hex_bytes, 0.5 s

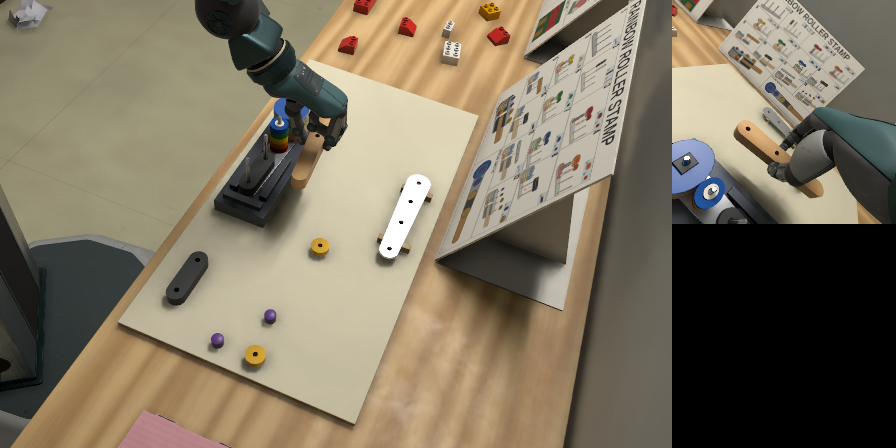R 33 648 674, 2 100 6, 97 0 -24, 9, tips 15 30 124, 15 63 125, 7 44 63. Base. Camera 763, 7 78 63, 100 -10 0

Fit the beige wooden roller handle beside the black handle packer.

58B4AC7067FE7E9943FFF800800800800800800800800800800800800
